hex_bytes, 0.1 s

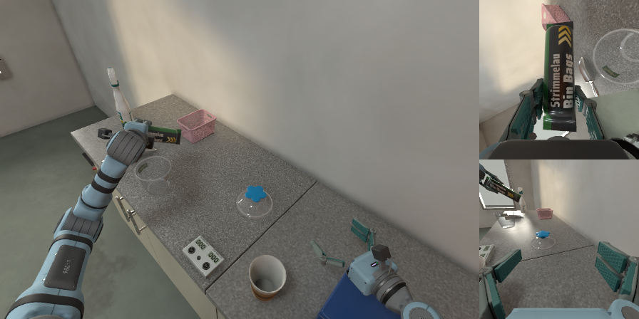R 252 549 334, -39 21 90, 91 -4 41, 120. L -288 450 612, -22 45 87, -22 84 -49, 48. Camera 707, 2 67 74, 100 -3 0

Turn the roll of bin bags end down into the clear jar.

80080080080080080000C8027FB7FC80D804A12B9B
